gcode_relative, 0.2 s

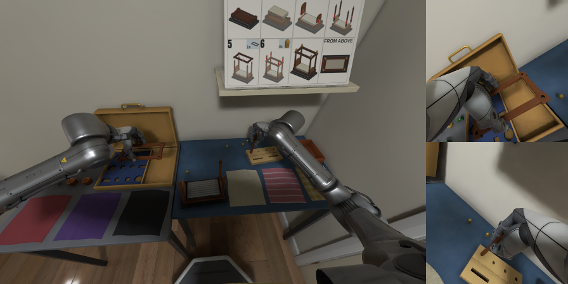R 644 -254 115, 4 9 -99, 97 23 7, 4, tips 17 39 134, 25 58 136, 7 60 135, -11 44 65. L 561 276 183, 0 -11 -99, -100 1 0, 82, tips 10 0 133, 25 -98 135, 6 -99 135, -11 -99 131. Base. Head -4 45. Camera 136 -5 634, 70 -5 -71, -7 -100 0

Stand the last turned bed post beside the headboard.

T1 G91 G1 X0.0 Y0.4 Z5.1 A0.0 B0.0 C0.0 S0.0
T1 M100 (ring) 0.0 1.0 -2.0
T2 G91 G1 X0.0 Y0.0 Z0.0 A0.0 B0.0 C0.0 S66.8
